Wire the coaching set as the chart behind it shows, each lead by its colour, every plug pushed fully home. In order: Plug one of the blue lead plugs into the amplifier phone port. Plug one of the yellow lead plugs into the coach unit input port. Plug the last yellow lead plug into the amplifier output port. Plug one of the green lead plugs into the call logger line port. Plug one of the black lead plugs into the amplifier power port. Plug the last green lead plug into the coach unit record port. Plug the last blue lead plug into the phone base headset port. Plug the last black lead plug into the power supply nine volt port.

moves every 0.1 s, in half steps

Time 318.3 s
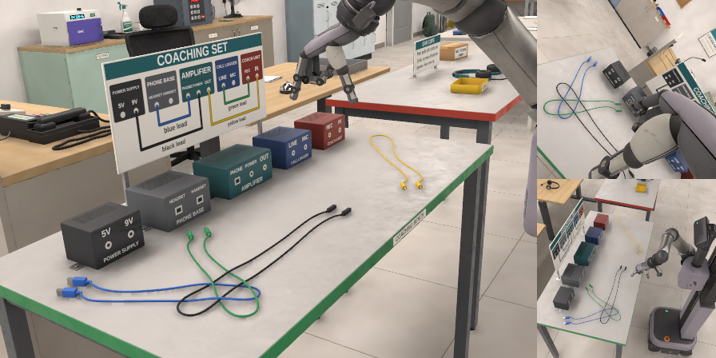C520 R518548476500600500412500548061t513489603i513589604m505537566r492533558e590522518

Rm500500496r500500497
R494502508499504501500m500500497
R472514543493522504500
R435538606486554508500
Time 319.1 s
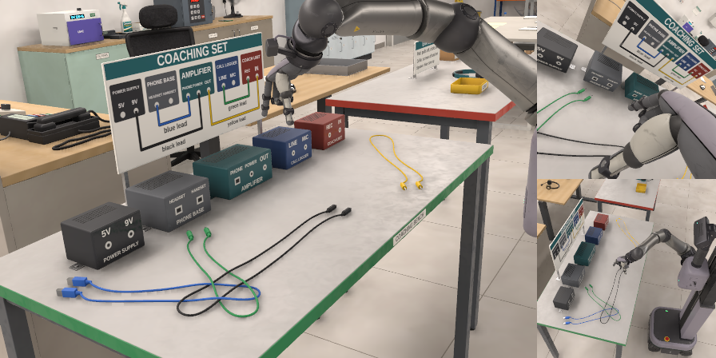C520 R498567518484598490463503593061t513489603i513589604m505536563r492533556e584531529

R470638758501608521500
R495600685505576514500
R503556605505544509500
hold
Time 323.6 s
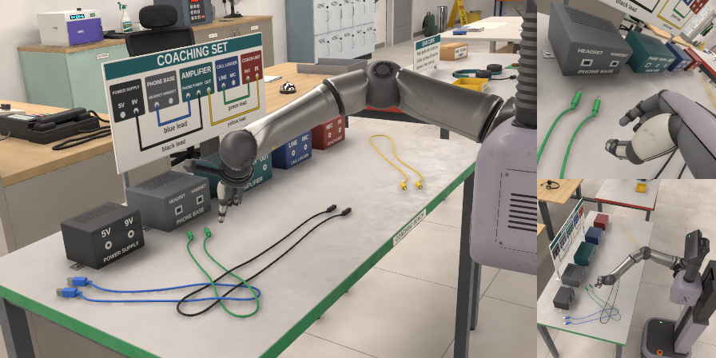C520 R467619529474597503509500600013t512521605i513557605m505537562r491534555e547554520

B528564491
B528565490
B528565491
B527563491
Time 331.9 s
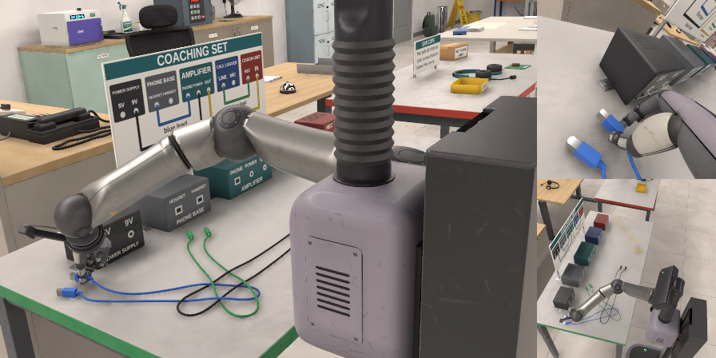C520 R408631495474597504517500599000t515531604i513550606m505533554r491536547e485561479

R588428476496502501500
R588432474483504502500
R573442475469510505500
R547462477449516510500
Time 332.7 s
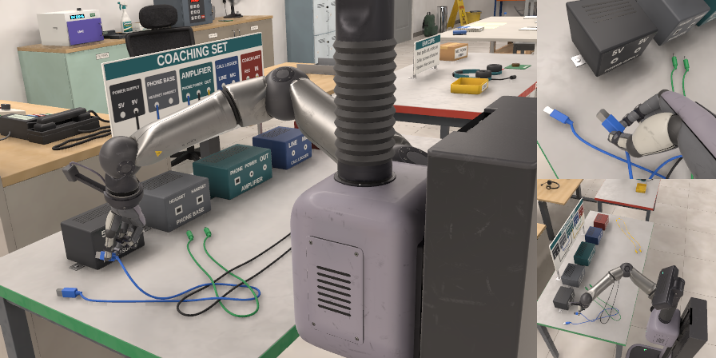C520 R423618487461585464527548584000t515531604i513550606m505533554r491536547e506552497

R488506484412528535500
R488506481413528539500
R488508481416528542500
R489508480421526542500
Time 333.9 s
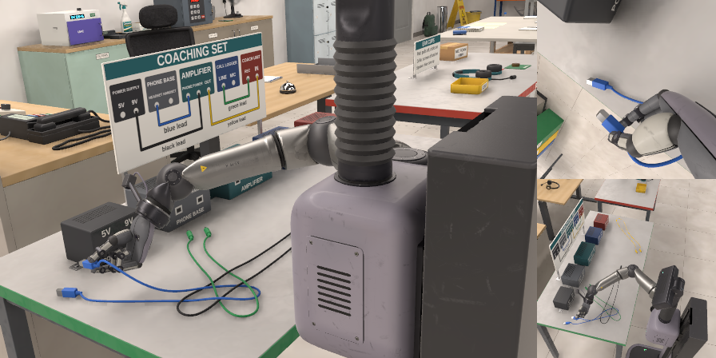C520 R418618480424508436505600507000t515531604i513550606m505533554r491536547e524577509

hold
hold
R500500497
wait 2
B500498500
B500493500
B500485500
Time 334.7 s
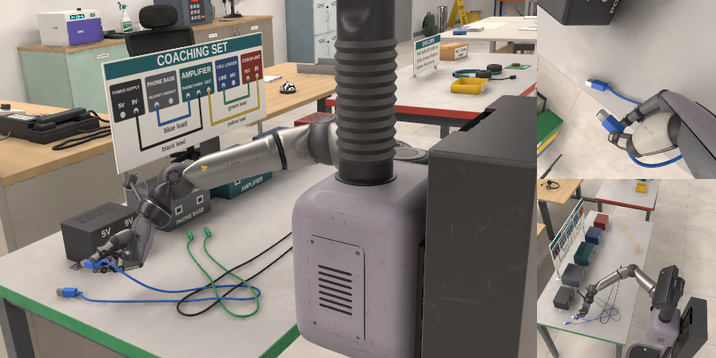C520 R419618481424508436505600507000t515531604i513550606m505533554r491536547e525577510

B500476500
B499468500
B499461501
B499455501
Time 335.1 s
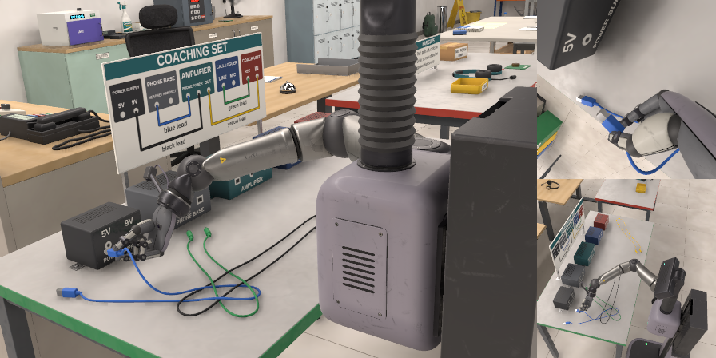C520 R427618493424508436505600507000t515531604i513550606m505533554r491536547e532577521

B500449500
B500443500
B499438501
B499435501
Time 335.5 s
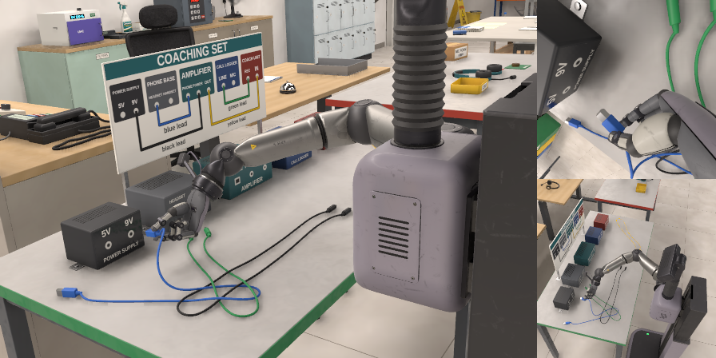C520 R442619514424508436505600507000t515531604i513550606m505533554r491536547e546577540

B499432500
B499430500
B499429501
B499429501
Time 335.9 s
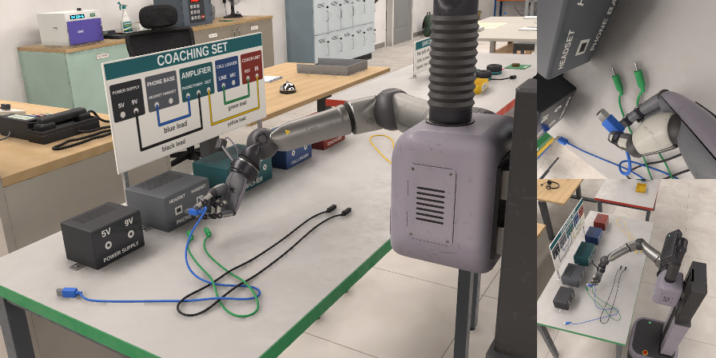C520 R459618538424508436505600507000t515531604i513550606m505533554r491536547e563577565

B499429501
B499431500
B499434500
B500438500
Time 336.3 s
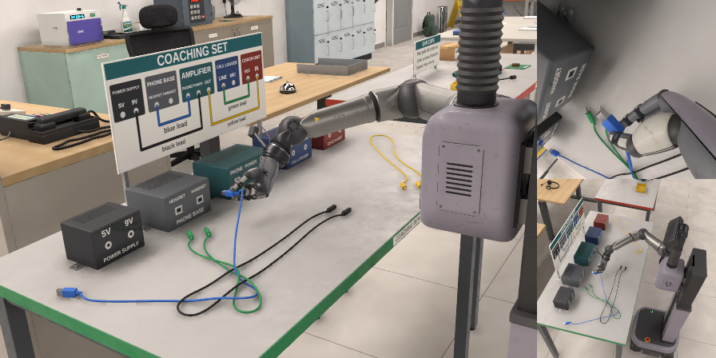C520 R477618562424508436505600507000t515531604i513550606m505533554r491536547e581577589

B500442501
B499447501
B499453501
B499460500
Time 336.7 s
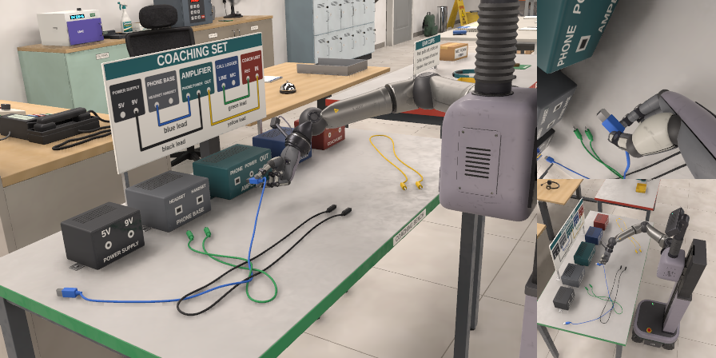C520 R489618580424508435505600507000t515531604i513550606m505533554r491536547e594577608

B500467500
B500474500
B500482500
B500490500
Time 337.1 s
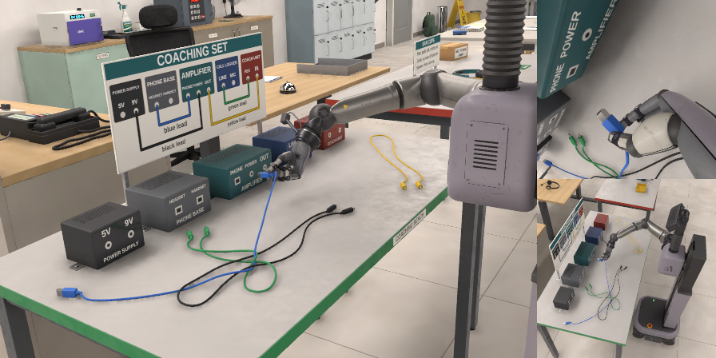C520 R495618589424508435505600507000t515531604i513550606m505533554r491536547e600577618

hold
hold
hold
hold
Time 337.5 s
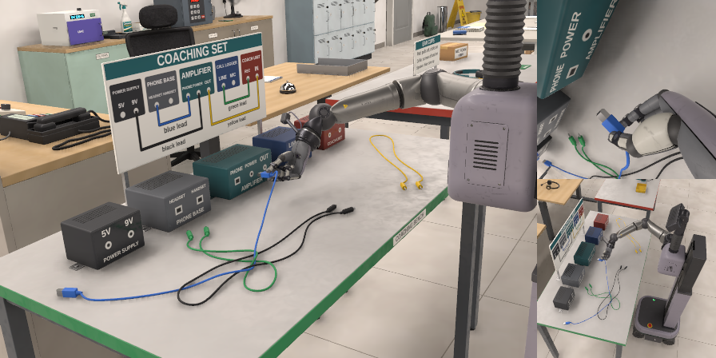C520 R495618588424508435505600507000t515531604i513550606m505533554r491536547e601577619

hold
R493504504501500501500
R481510509503500503500
R464522520506500506500
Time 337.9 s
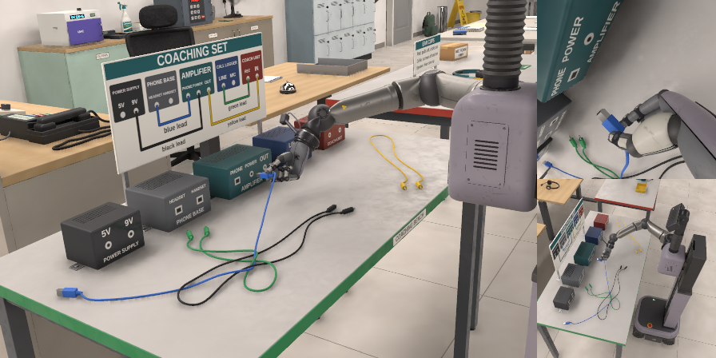C520 R493620590424508435504600508000t515531604i513550606m505533554r491536547e600577618

R450532531505500509500
R441534537507500510500
R443532536505500509500
R453520529506500506500
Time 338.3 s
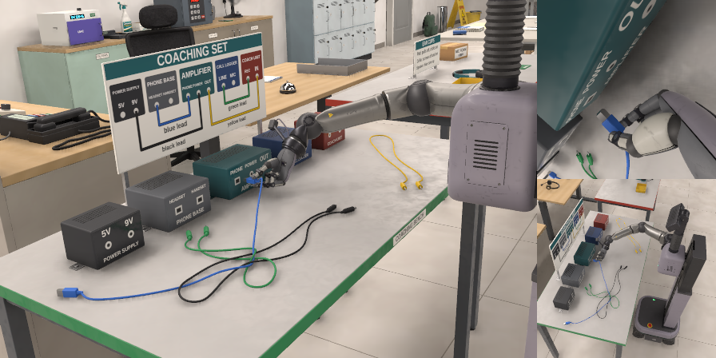C520 R484625596424506435499599511000t515531604i513550606m505533554r491536547e593582615

R467512520
R477504514
R486500508
hold
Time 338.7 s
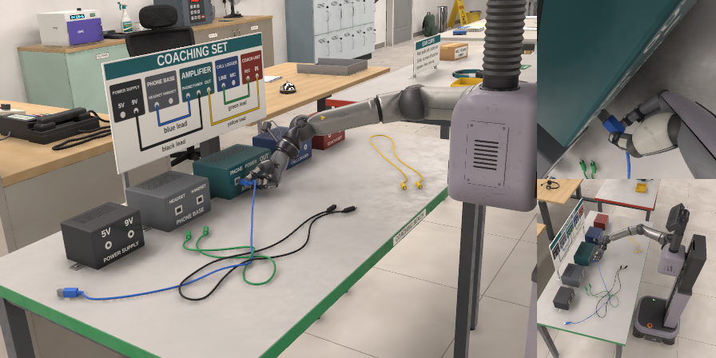C520 R481626598424507435499599512000t514531604i513550606m505533554r491536547e588585613

hold
hold
hold
R503498500
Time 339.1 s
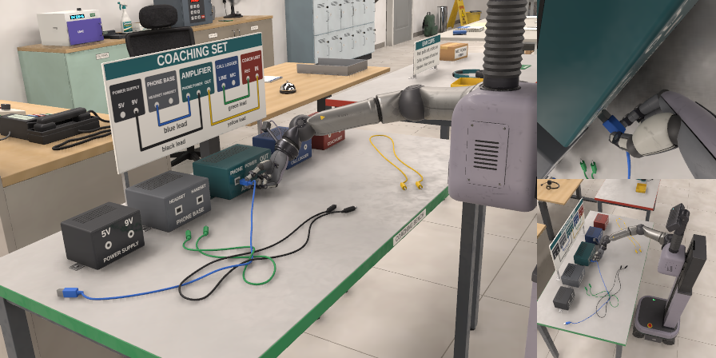C520 R480626598424507435499599512000t514531604i513550606m505533554r491536547e588585612

R506498497
R509498495
R509498495
R507498493
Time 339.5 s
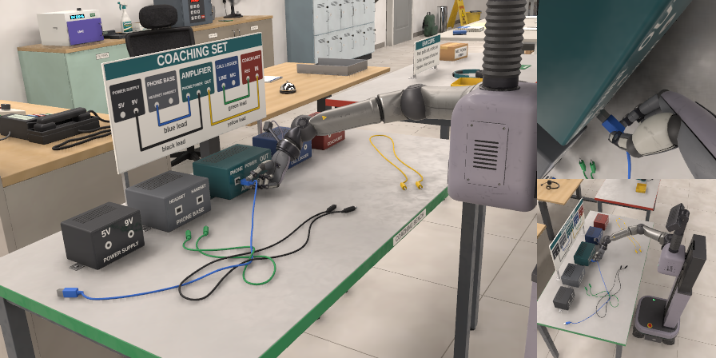C520 R482626598424506436498599512000t514531604i513550606m505533554r491536547e589584613

hold
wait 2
R499498499
R497498500
R494498500
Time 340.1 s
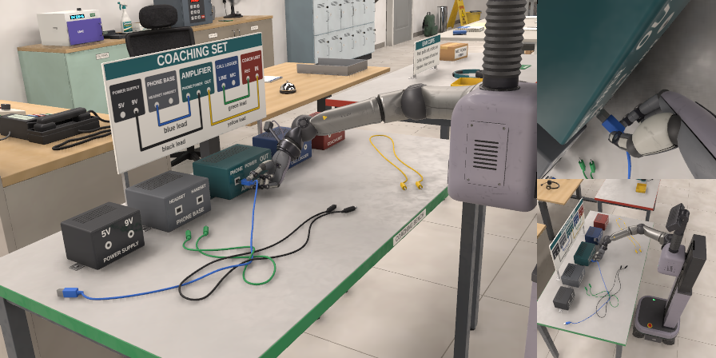C520 R482626598424506435498599512000t514531604i513550606m505533554r491536547e589584613

R493498501499500499500
R491498503
hold
R496498501
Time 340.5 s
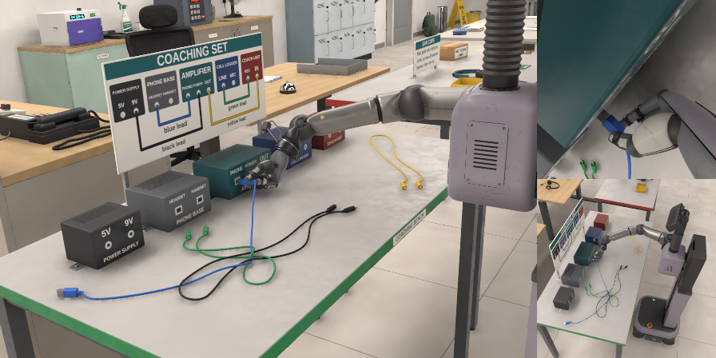C520 R480626598424507435499599511000t514531604i513550606m505533554r491536547e588585613

hold
hold
hold
R491494503t500511496i502487495m501503508r500498507
R487492507t502523489i505475488m501503505r500498505
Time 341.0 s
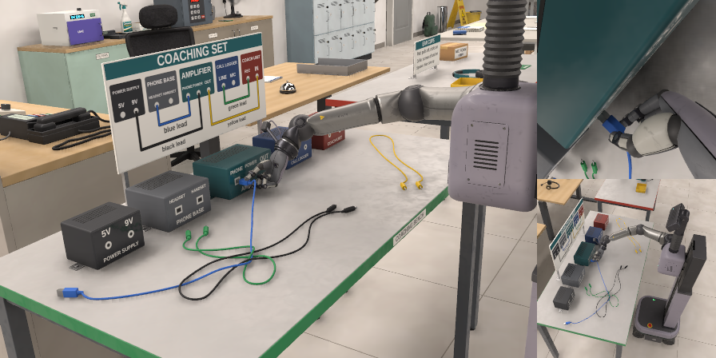C520 R480626598424507435499599511000t514531604i513550606m505534555r492535548e587585612

R483490511t504533481i508466479m500503502r500500502
R478490515m500500498r500500498
R477490516m500500497r500500498
R476488518t505531482r500500498
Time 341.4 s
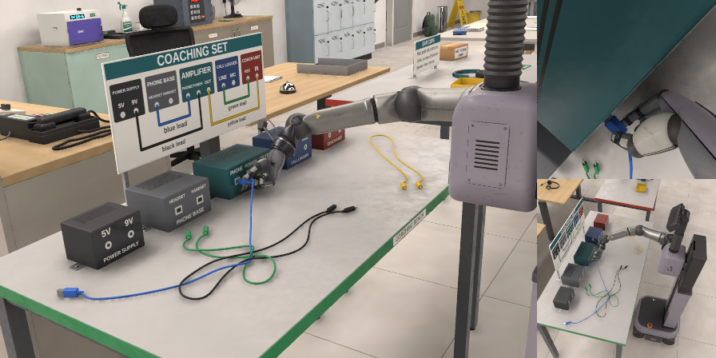C520 R478626599425507435500599511000t512533603i513551606m506536557r492534550e584585611

Rm500500497r500501498
R483490514
Rt505529483m500501498r500501498
hold
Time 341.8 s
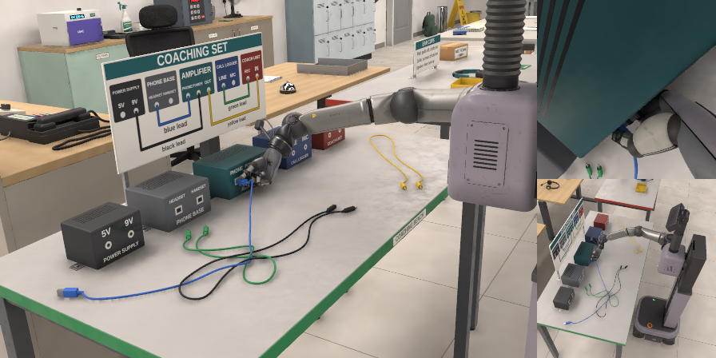C520 R476626601425507435500599511000t512534603i513552606m506536554r492535548e582585609

hold
R494492503t503522489i506471486
R496494501t501508497i502489497
R500496500t500499500i500501500
R504500496t501498500i500502500
R506502494t501496500i500502499
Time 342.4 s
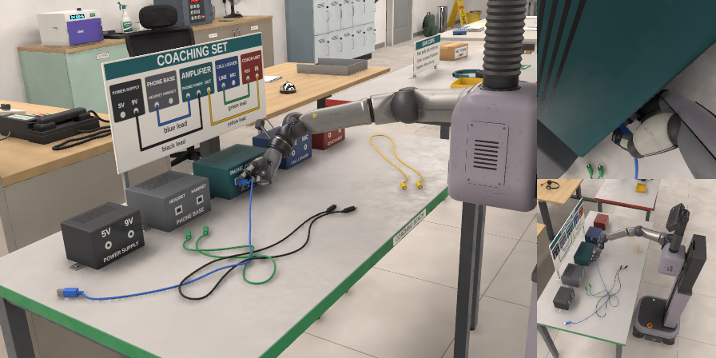C520 R476625601424507435499599511001t512533603i512556606m506537553r491536547e583585610

R509504492500500500500t500496500i500502499
R514502486497500497500t500497500
R522502479496502493500t500496501i500499500m500499502r500499502
R526502475495502491500t500496501m500500505r500499504
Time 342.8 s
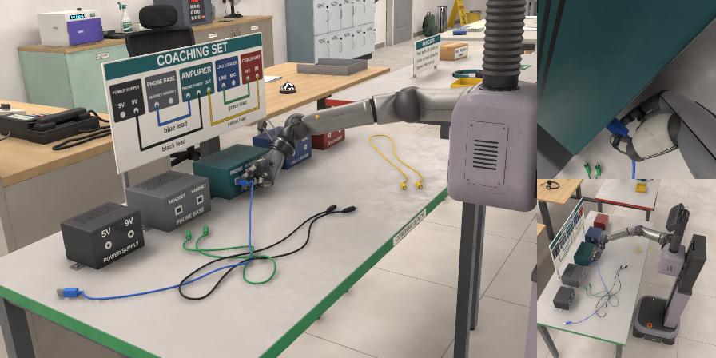C520 R478626600424507435500599510005t512529603i512557606m506537553r491536547e585585611

R527504477495502491500i500497500m500500505r500500505
R520502481496500493500m500500506r500499505
Rt501498501r500499504
Rr500499503
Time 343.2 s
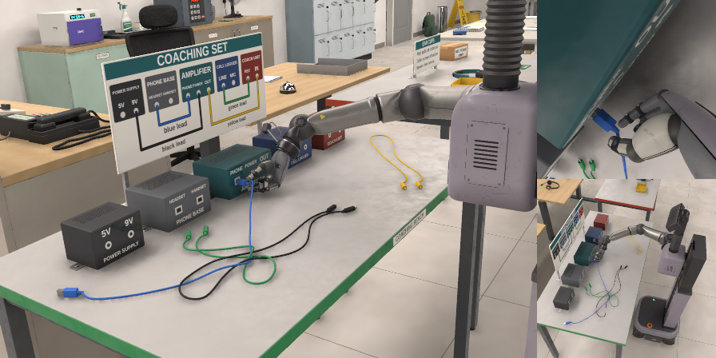C520 R482627597424508436505600507007t512526604i513555606m506536561r492534553e588584613

Rm500500502
Rr500500501
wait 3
R499496499
hold
hold
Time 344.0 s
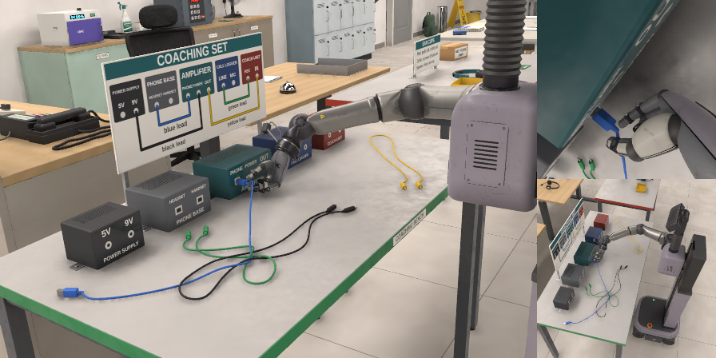C520 R482626597424509436505600507008t513525605i513554606m506536562r492534555e588584613

hold
R499498499t500505500i501495500
Rt500506500i501494500
Rt500506500i501494500
R499498499t500506500i501494500
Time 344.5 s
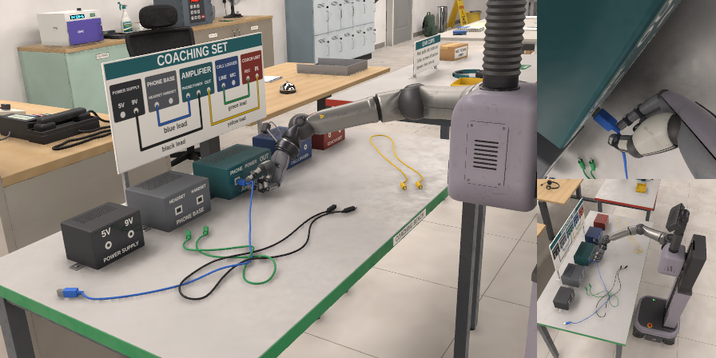C520 R482626597424509436505600507001t513529605i513550606m506536562r492534555e587584613

R496496501t500506500i500499500
R493496504t500507499i500499499
R489494505t500508499
R489494505t500508499
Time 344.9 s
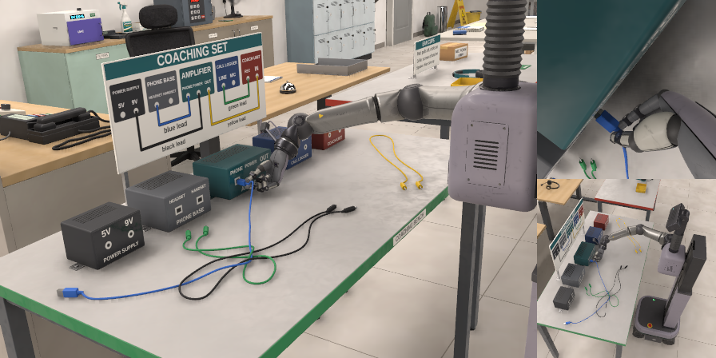C520 R481626597424509436505600507000t512534605i513551606m506536562r492534555e586584612

R491496505t501506499i501496499
Rt504524488i505475489m500500498r500500499
Rt508540471i510458471m500500497r500500497
Rt512547454i514452454
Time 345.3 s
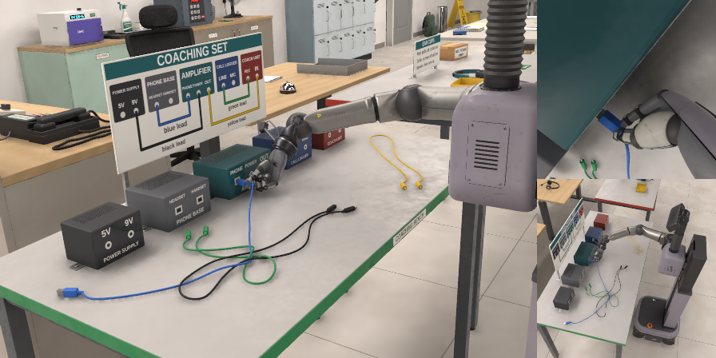C520 R480626597424509435505600507000t511538604i513551606m506536561r492534554e585584611

Rt512546456m500500497
R496498507t512541460i514453456r500500498
Rt512535465i511459462m500500498r500500498
R497498517m500500498r500500498
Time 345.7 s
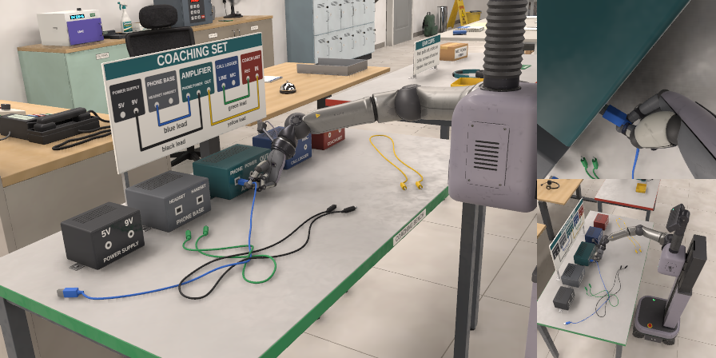C520 R479626596425509435506600507000t509548599i514545602m506538558r492534551e585584611

R493496518m500500498r500500498
R490494518m500500498r500501498
R485492519t514534466i511459463m500500498r500501498
R484492521m500500498r500501498
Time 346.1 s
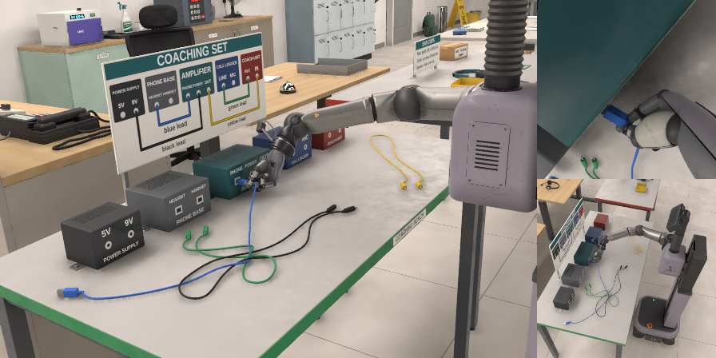C520 R479626596425509435506600507000t508549599i514545602m505539557r492534549e584584610

R481490521m500500498
Rt514533467r500501499
R483492522
Rt514533468
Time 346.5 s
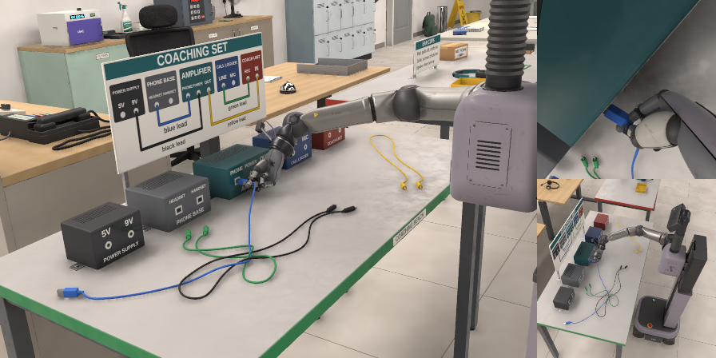C520 R479625596425509435507600506000t508549598i514545602m505541556r492536547e583584610

hold
hold
R484494524
R483492522
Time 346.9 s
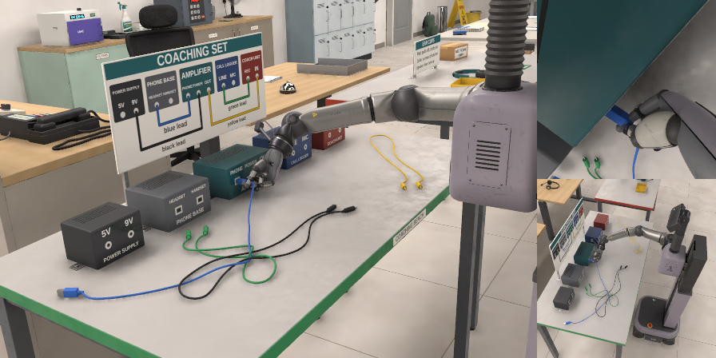C520 R478625596425509435507600506000t508549598i514545602m505541556r492536547e582584609

R481492524
R480492522
hold
hold
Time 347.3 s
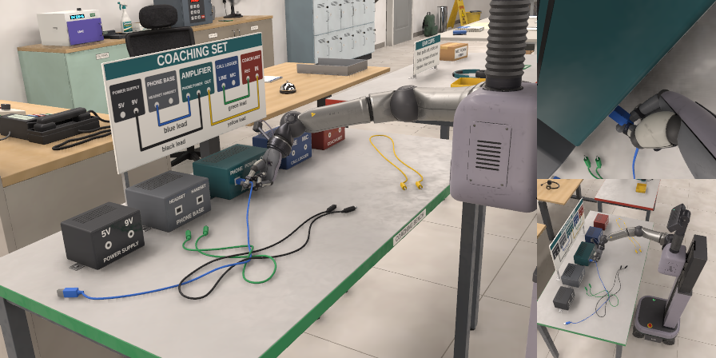C520 R477625596425509435507600506000t507549598i514545602m505541556r492536547e581584608

hold
R488494520i511460464m500499499
R493494513t511523482i508467477m500499500r500500501
R500494503503502506500t507497500i502489496m500498502r500499504
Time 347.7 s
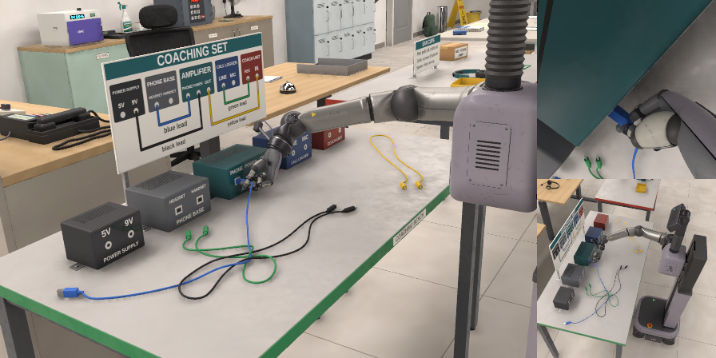C520 R477625596424509435507600506000t508548598i514544602m505540557r492536548e581584609

R507492493t504477506i499509503m500497505r500498508
R509490492t505473506i498513503m500498504
Rt506472505i498515503m500499502
R504496493t503487502i499510501m500499501
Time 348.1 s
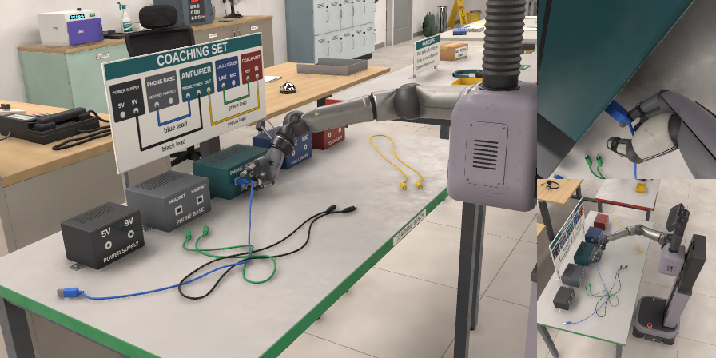C520 R478624595424508436505600507014t513521605i513557606m505538561r492534555e584583611

Rt501498500i500502500
Ri500498500
Rm500499501
Ri500498500
R501498499i500499500
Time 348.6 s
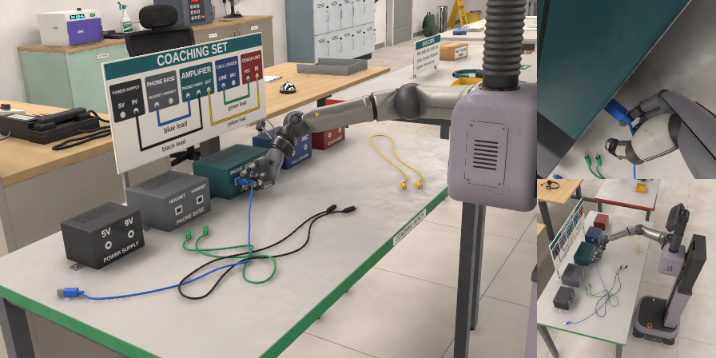C520 R478624595424508436505600507012t513522604i513557606m505536562r492534555e584583611

R506498500
R513496505
R527488508
R542478507
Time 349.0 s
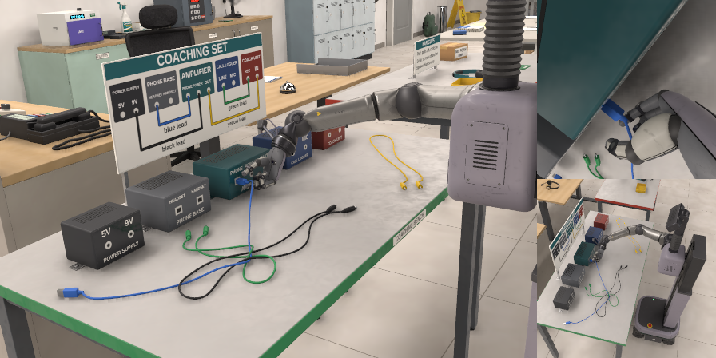C520 R480624596424508436505600507012t513522604i513557606m505536562r492534555e586583612

R559462498501498499500
R570448489504494499500
R570444475511482495500i500500499
R559448463520466489500
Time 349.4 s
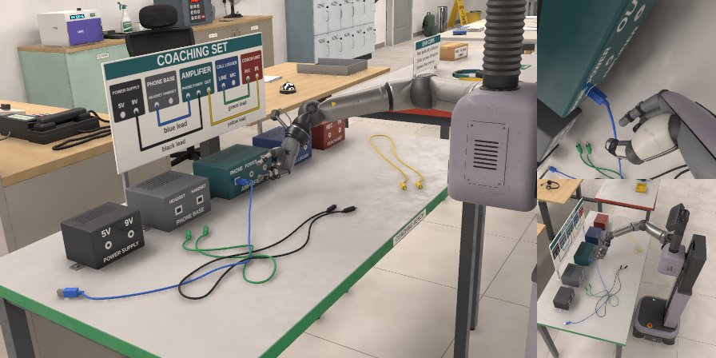C520 R490617595426510434505599509012t513522604i513557605m505536562r492534555e596578617

R541460453531448484500
R524472447541434483500
R513482444550424486500
R507486441554420490500
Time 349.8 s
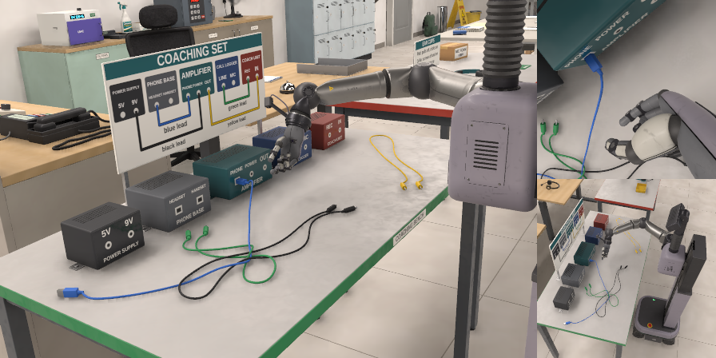C520 R496612586453531418507595532012t513522604i513557605m505536563r492534555e592571615

R507486441554422496500
R505488445550430500500
R505490456538444502500
R505494468528460503500
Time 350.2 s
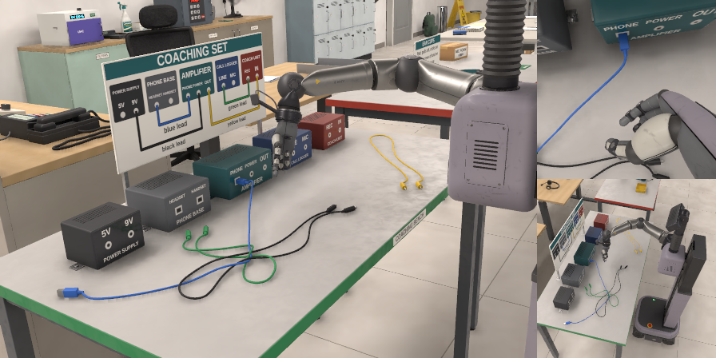C520 R498611578487555418490582557012t513522604i513557605m505536563r492534555e582565609

R503496480516476502500
hold
hold
hold
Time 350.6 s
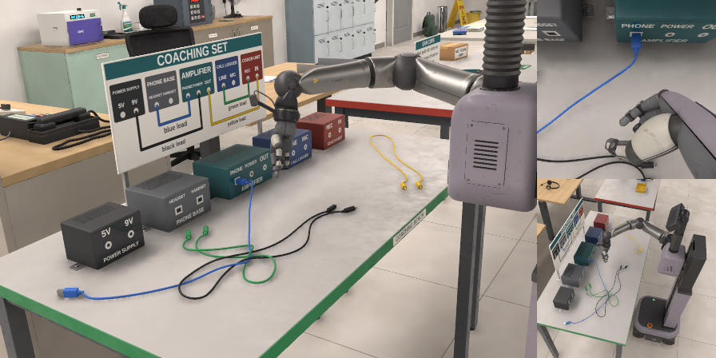C520 R499611576495561421483578561012t513522604i513557605m505536563r492534555e581564608

hold
Rt500499500i500502501
Rt499492501i499509502
Rt499481502i499520502
Rt500473500i500526499
Rt500475498i501522497
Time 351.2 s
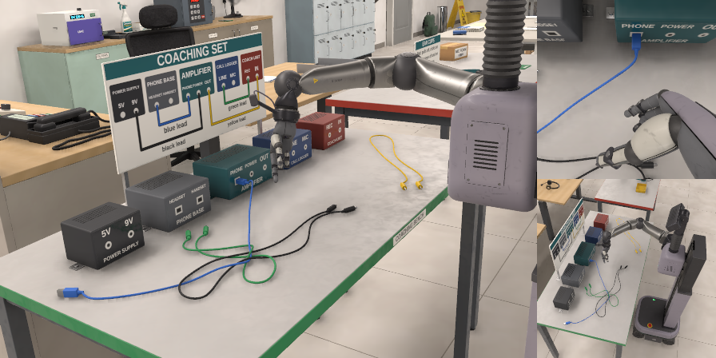C520 R499611576495561421483578561046t512500606i512581606m505536563r492534555e581564608

hold
Rt500493498
hold
hold
R502500493504494502500t500507501i500493499
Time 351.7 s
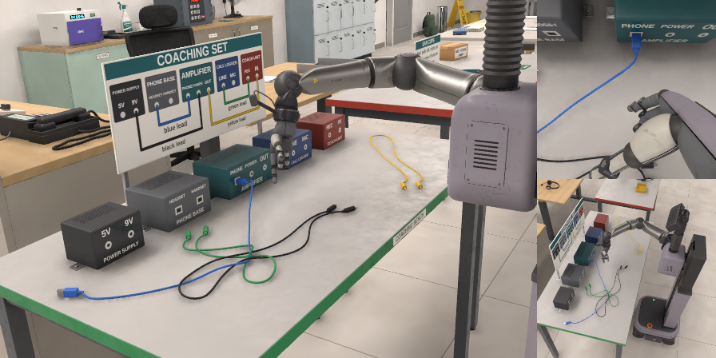C520 R499611576495561421483578561059t512490603i513587604m505536563r492534555e581564608

R503504486510484504500t500510498i500488493
R506508472520470509500t500512494i500487490
R509514461528456512500t500512488i500489488
R511518448535442519500t500511488i500490492
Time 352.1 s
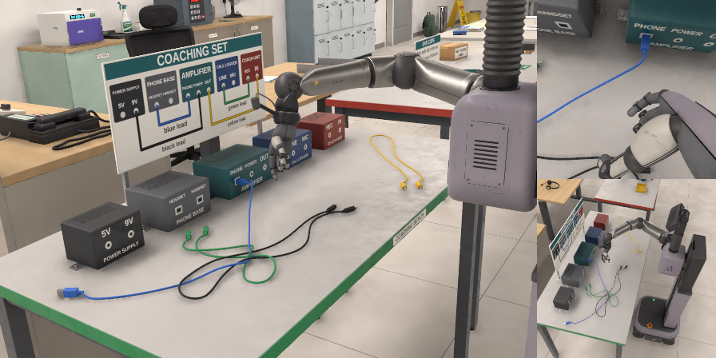C520 R500613573504567426472572564037t513504598i513571595m505536563r492534555e580563607

R513522441539432523500t501512492i501490496
R514524437540426531500t501511496i501491499
R516524435537424536500t501508499i501495500
R517524434533424540500t500503500i500495500
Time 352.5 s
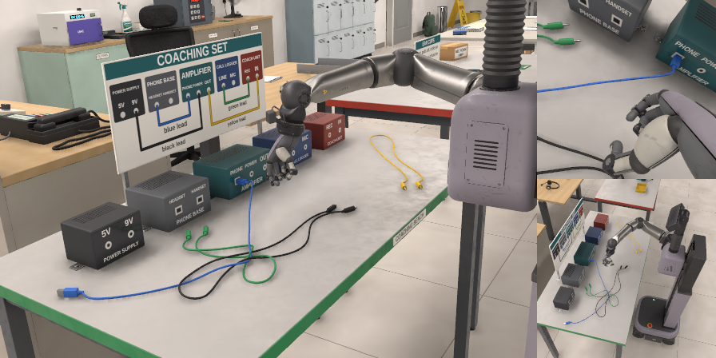C520 R502617564517583448437550559019t514517590i514560591m505536563r492534555e579561606

R517524434529424542500i500497500
R517526434524426546500
R518526435519426546500t500503500
R517524440513430546500t500503499i500497499
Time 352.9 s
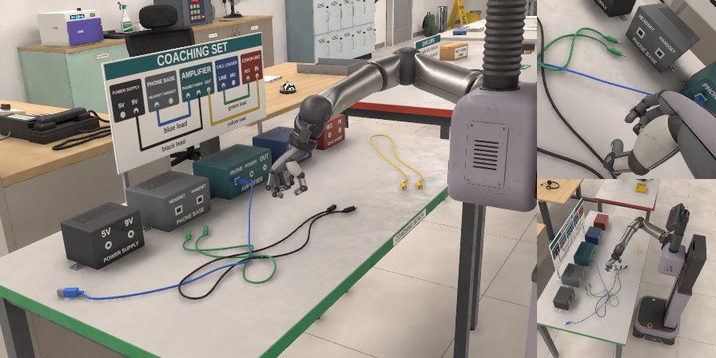C520 R505622555514593466410527536016t514518591i514557591m505536563r492534555e580561607

R515520447509438541500t501512496i502488495m500500498r500500498
R512516458504450533500t501503499i501497499m500500499r501500500
R508510470501466524500t500499501i499504502m500501500r500500501
R505506482500480514500t500496502i499507503m500500501
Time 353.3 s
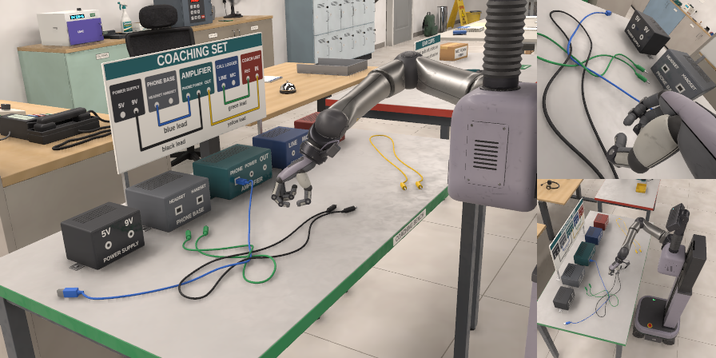C520 R507625547502597474400503502008t514524589i515553590m505536561r492534555e582564609

Rm500500501
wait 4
R500500500
hold
hold
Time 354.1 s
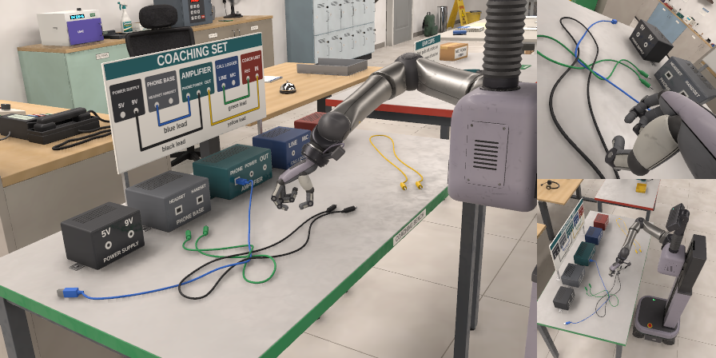C520 R507626546500597474400500498012t514522591i515557592m505536562r492534556e582564609

R501500499 B499498500
B497492500
B495483500
R504498502 B492473500
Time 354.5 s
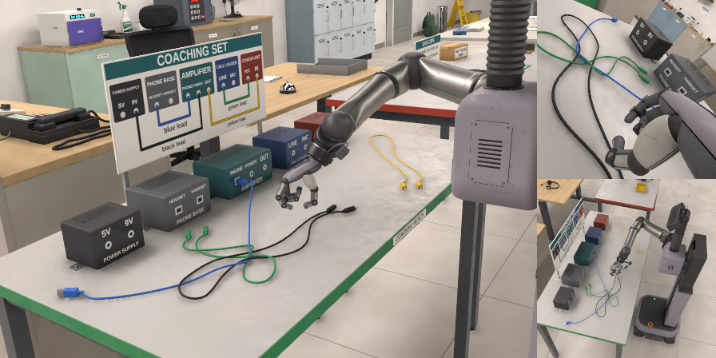C520 R510626549501597474400500498012t514522591i515557592m505536562r492534556e585564611

B488464500
B486456500
B484450500
B482444500
